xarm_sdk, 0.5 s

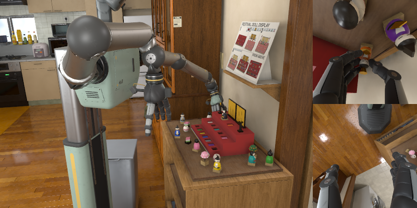R 337 -185 369, 0 0 -100, 0 100 0, 126, tips 0 -75 145, 23 74 147, 0 74 147, -23 74 147. L 438 760 70, 40 -23 -89, 52 85 1, 17, tips 0 17 145, 23 -14 146, 0 -17 147, -23 -10 146. Base. Camera 675 -1021 727, -35 88 -30, 93 36 -4
right.set_servo_cartesian([336.6, -185.2, 369.4, -179.9, -0.1, -180.0])
right.set_gripper_position(850)
right.move_thumb(0.0, -75.3, 145.1)
right.move_index(23.0, 73.6, 146.7)
right.move_middle(0.0, 73.6, 146.7)
right.move_ring(-23.0, 73.6, 146.7)
left.set_servo_cartesian([438.5, 760.2, 70.2, 179.4, 27.3, 148.5])
left.set_gripper_position(111)
left.move_thumb(0.0, 17.0, 144.5)
left.move_index(23.0, -14.0, 145.7)
left.move_middle(0.0, -17.2, 147.1)
left.move_ring(-23.0, -9.8, 145.8)
base.move(0.0, 0.0, 0.0)

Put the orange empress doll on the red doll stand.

right.set_servo_cartesian([336.4, -185.4, 369.4, -180.0, -0.1, -180.0])
left.set_servo_cartesian([390.2, 776.1, 136.4, 179.3, 27.7, 149.5])
left.set_gripper_position(12)
left.move_thumb(0.0, 12.3, 142.4)
left.move_index(23.0, -13.6, 145.6)
left.move_middle(0.0, -11.0, 145.0)
left.move_ring(-23.0, -10.0, 145.7)
base.move(0.1, 0.0, 0.0)
